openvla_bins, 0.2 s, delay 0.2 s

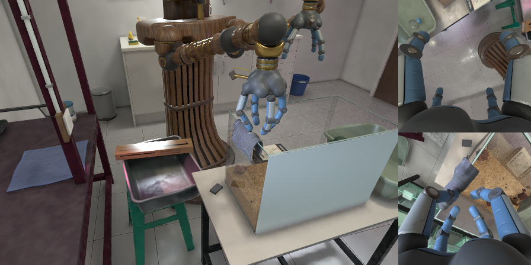R 194 -25 773, 2 88 48, 99 -8 10, 44, tips 0 -32 179, 31 0 179, 0 31 179, -32 0 180. L 478 -382 1151, 1 85 53, -83 30 -47, 195, tips 0 110 179, 110 0 179, 0 -110 179, -110 0 179. Camera 1450, -1 -85 -52

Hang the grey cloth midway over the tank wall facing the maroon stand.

128 111 116 130 135 117 61 128 128 128 128 128 128 128 128 128 128 128 128 128 128 128 128 128 128 255 128 128 128 128 128 128 128 128 128 128 128 128
